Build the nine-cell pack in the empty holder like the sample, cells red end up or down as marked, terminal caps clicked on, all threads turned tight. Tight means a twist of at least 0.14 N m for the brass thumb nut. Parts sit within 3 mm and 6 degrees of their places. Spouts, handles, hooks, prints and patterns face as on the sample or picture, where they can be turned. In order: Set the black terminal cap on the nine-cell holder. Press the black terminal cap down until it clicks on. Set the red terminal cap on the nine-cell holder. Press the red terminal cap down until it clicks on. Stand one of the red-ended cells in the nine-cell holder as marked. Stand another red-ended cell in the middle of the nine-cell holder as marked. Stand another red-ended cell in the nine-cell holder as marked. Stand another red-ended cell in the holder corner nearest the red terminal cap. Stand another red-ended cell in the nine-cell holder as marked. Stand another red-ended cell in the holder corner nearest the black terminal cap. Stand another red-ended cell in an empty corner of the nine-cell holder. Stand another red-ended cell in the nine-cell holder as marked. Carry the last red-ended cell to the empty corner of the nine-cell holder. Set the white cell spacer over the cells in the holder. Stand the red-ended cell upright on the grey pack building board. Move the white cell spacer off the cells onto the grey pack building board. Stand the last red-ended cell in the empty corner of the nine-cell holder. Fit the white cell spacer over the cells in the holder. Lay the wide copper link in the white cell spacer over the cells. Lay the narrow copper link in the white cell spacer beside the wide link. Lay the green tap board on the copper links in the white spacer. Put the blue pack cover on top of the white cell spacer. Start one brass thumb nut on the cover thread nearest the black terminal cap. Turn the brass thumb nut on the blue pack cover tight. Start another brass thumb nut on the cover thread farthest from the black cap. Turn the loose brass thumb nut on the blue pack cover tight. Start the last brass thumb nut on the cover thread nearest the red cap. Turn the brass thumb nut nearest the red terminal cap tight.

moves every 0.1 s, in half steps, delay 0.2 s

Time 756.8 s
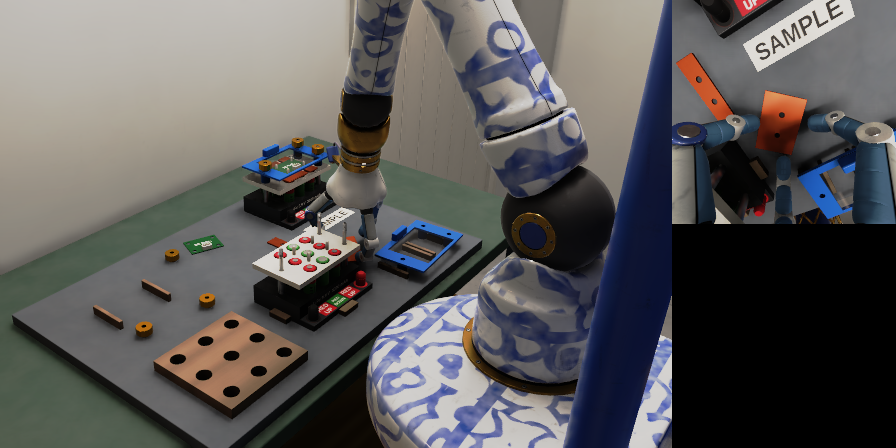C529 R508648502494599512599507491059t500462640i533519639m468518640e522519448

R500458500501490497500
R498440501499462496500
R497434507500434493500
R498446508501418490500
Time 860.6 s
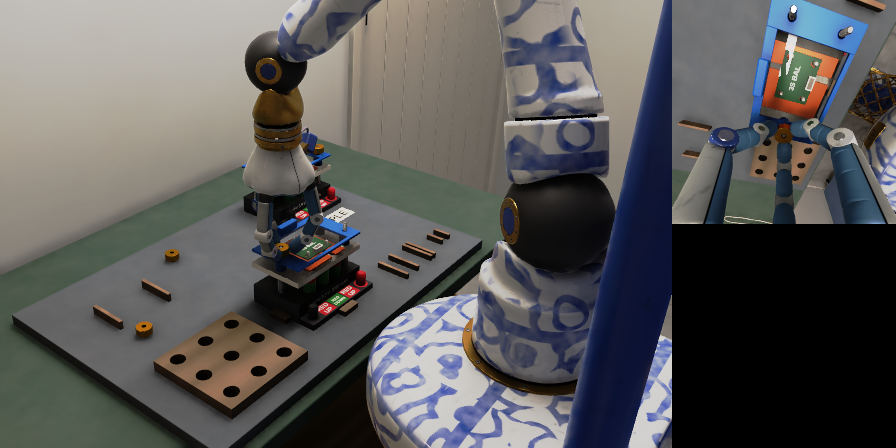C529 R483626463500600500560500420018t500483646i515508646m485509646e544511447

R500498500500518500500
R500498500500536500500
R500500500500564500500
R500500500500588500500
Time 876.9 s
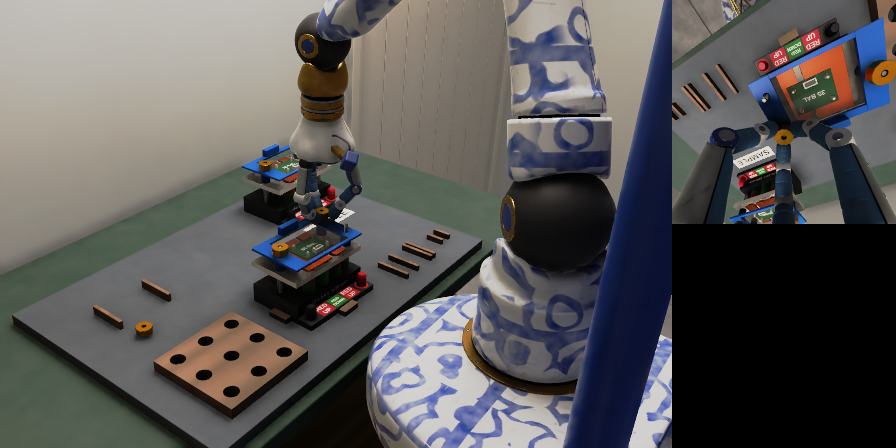C529 R497626488500600500404500529017t500484646i514508646m485508646e547512450

R500500500500602500500
R501500502499602498500
R501502502499602498500
R502502499502604499500
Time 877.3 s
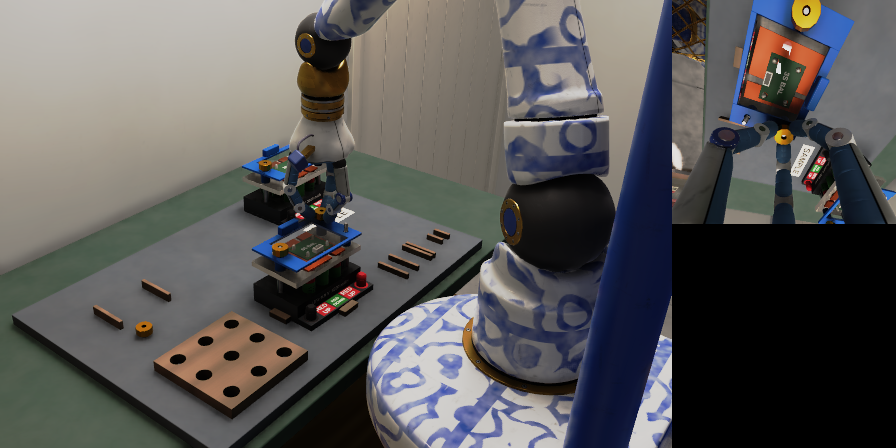C529 R496626488500600500444500583017t500484646i514507646m485508646e545511447

R502500499502602499500e492498491
R503500501500602500500
R503502501500602500500
R502502499500602500500i489496494m506494496
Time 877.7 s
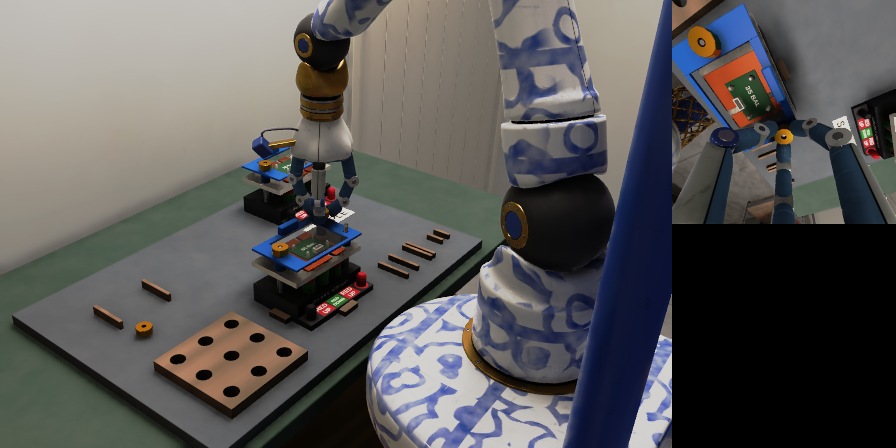C529 R496626488500600500518500598017t500483646i515507646m485508646e542511445

R500500500500602500500
R500500500500604500500
R502500499499604498500
R502500499499602498500
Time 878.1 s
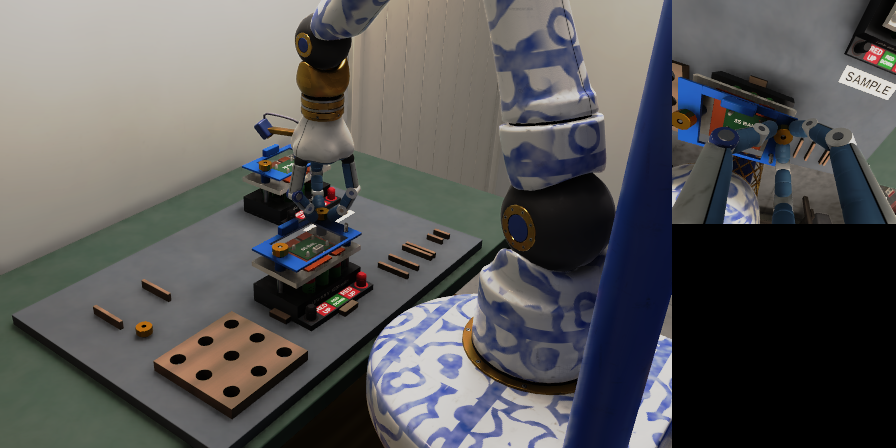C529 R496626488500600500582500557017t500483646i514507645m484507646e539510443

R502502499502602499500
R502500499502602499500
R499500498500594500500e495500496
R500500500500560500500
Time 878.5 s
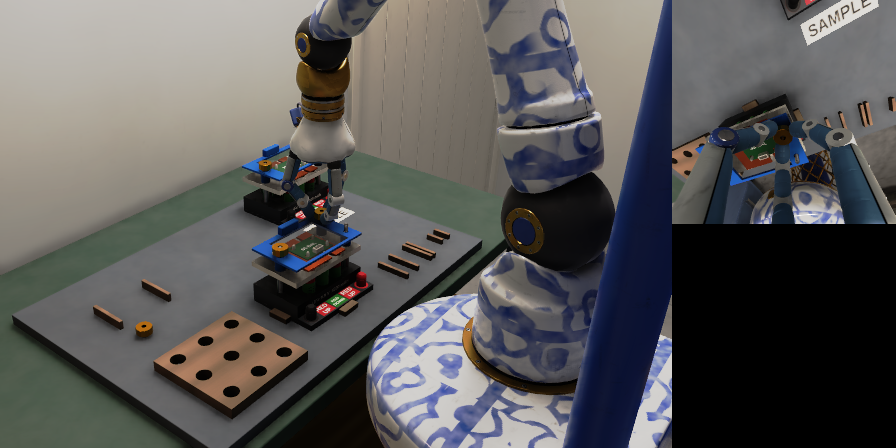C529 R497626488500600500598500483017t500483646i513508645m484507645e536510440

R500500500
Ri491494496m509495496
R500500500500500500500
Rt500506498i493496497m507496497
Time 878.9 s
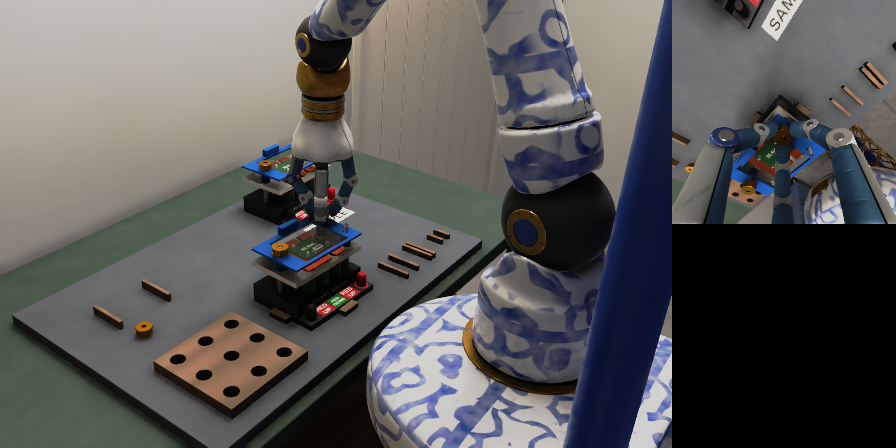C529 R497626488500600500586500449017t500483646i514508645m484507646e536510440

R500500500500496500500t500502499i497499498m502499499
R500500500500490500500t500499500i500500499m499500500
R500500500500474500500t500499500i501501500
R500500500500456500500t500498500i502501500m498501500
R499500498500430500500t500498500i502501500m498501500
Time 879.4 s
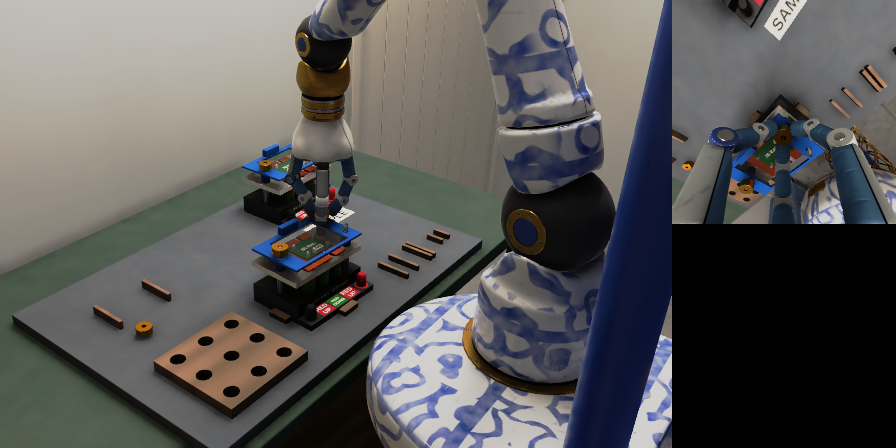C529 R497626488500600500589500454020t500482646i514509645m483508646e536510440

R499502498500404500500t500498500
R500500500500392500500
R501500502500392500500t500499500i501501500
R500500500500392500500t500498500i502501500m499502500
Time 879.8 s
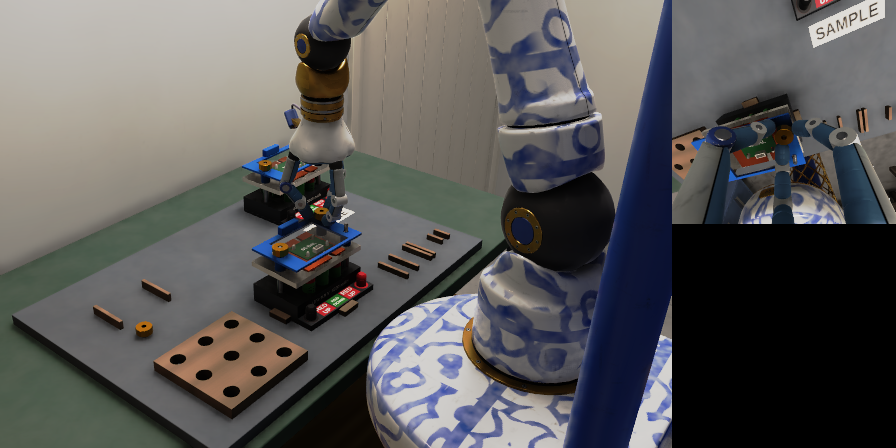C529 R497626488500600500599500512024t500480646i516510645m481508646e537510441

R500500500498390501500i503501501
R500498500498390501500m499502501
R500498500500392500500t500499501i502501501e519502514
R500500500500392500500m500501501
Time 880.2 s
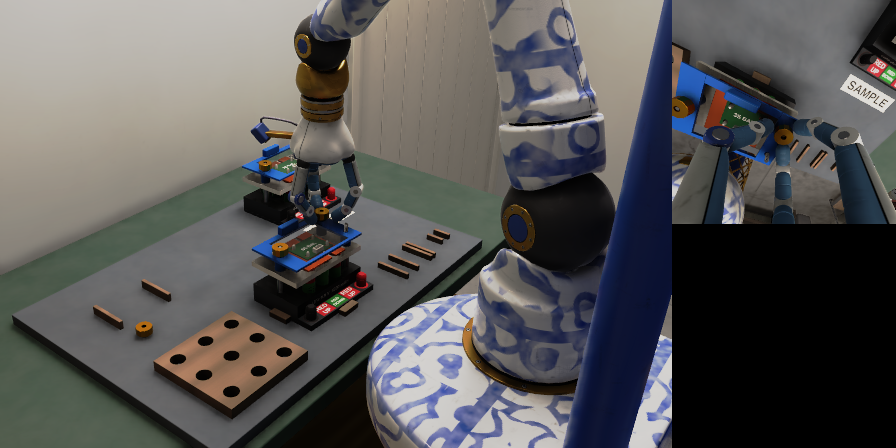C529 R497626488500600500559500581027t500478646i518511646m480510646e539510443

R500500500498392501500m500501500
R500500500498390501500
R500500500500390500500
R500500500500390500500
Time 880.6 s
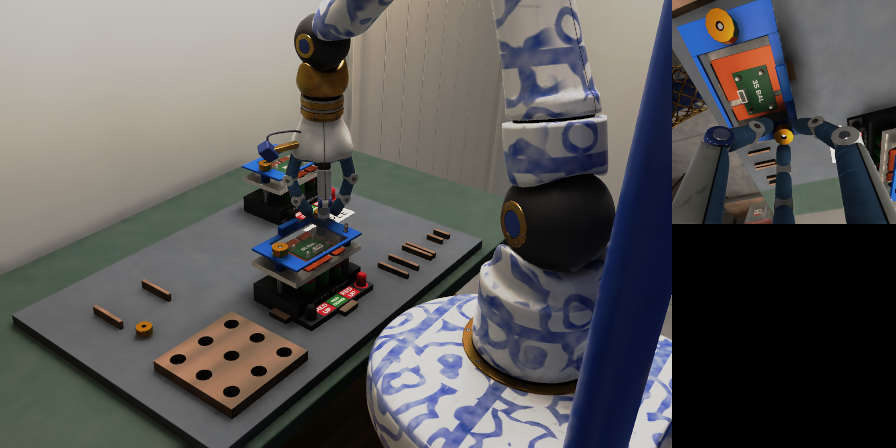C529 R496626488500600500470500596030t500477647i520511646m480511647e543511446

R500500500500392500500
R502500499500392500500
R502500499500390500500e522506519
R500500500498392501500
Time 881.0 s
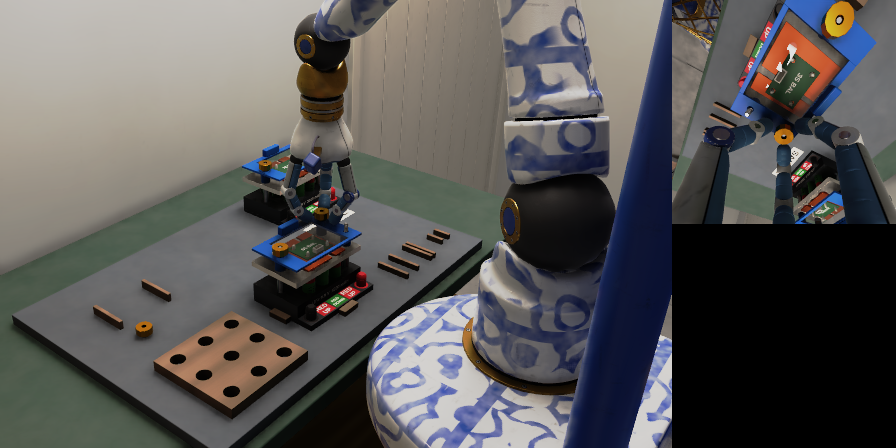C529 R497626488500600500415500552030t500477647i520511646m480512647e545511448

R501500502498392501500
R500500500500392500500
R500500500500390500500
R500500500500390500500
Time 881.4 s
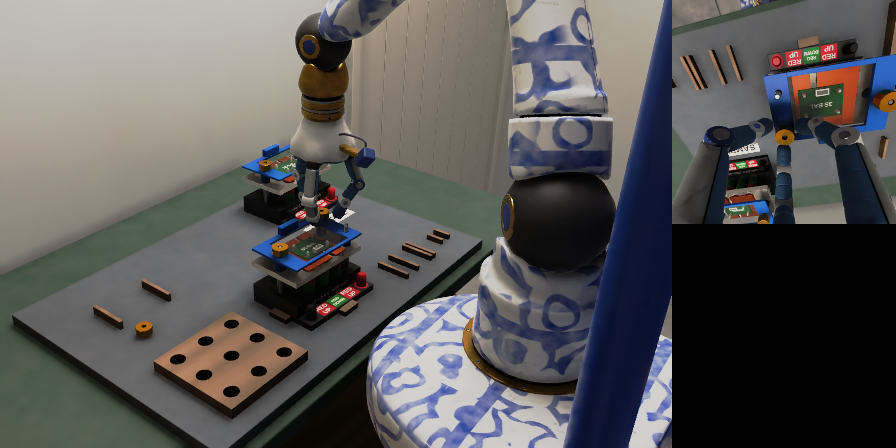C529 R497626488500600500407500463030t500477647i520511646m480512647e551513453

R500500500500392500500e527514527
R499500498500392500500
R500498500500392500500
R500498500500392500500
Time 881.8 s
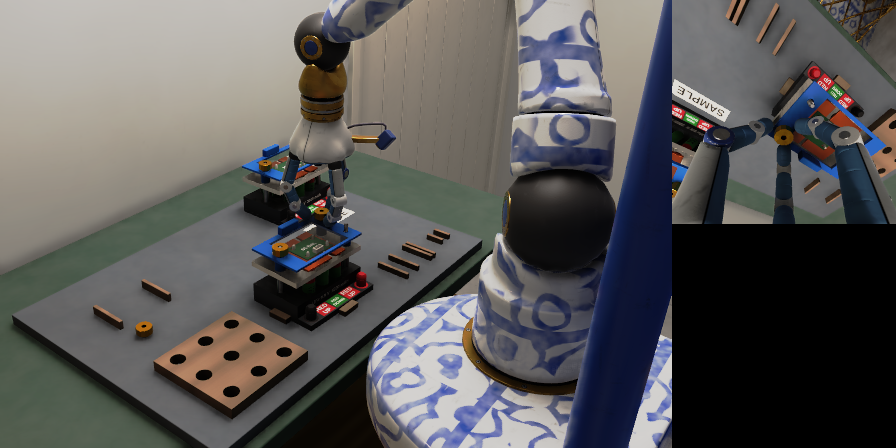C529 R497626488500600500455500411030t500477647i520511646m480512647e555515457

R500500500500398500500
R500500500500436500500
R500500500
hold
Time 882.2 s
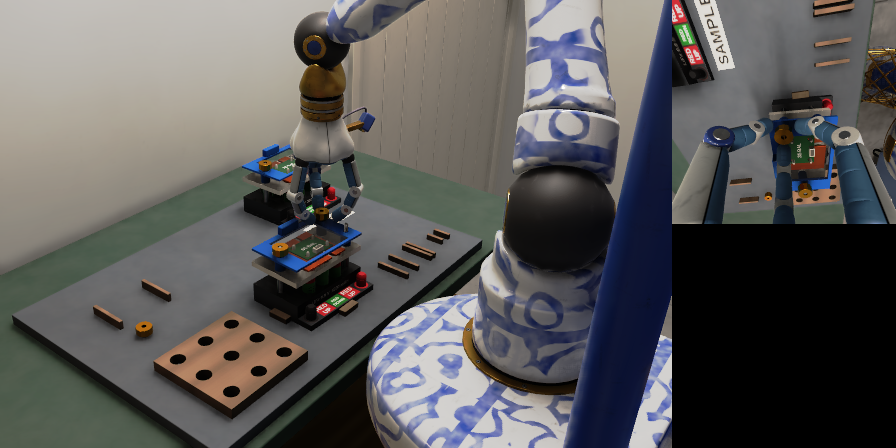C529 R497626488500600500529500404030t500477647i520511646m480512647e560519463

hold
R500498500t500504500i498499500m503499500
R500496500t500506500i496498500m504498500
R500496500498502501500t500506500m504498500
R500498500498506501500t500505500i496498500m504497500
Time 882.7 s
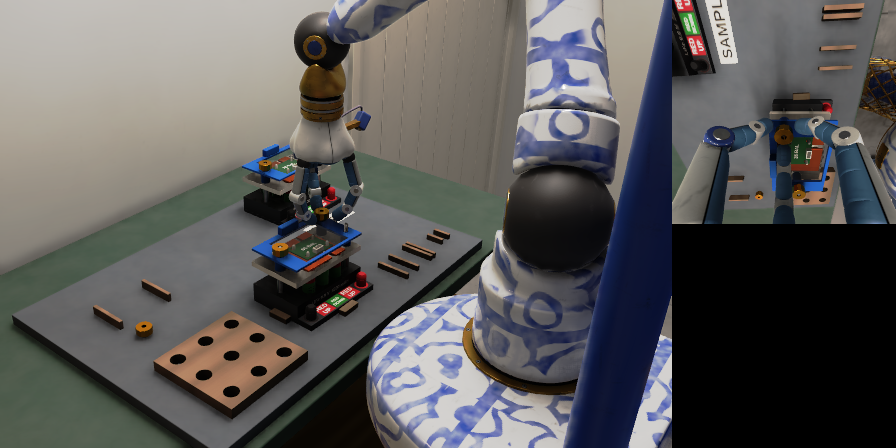C529 R497626488500600500533500406028t500479647i519511646m481511647e561520464

R501500502500518500500t500502499i499500500m501499500
R500500500500534500500t500505498i496497498m504497498
R500500500500562500500t500508496i492495496m509495495e487490484
R502500499500588500500t500507497i493496496m507496496
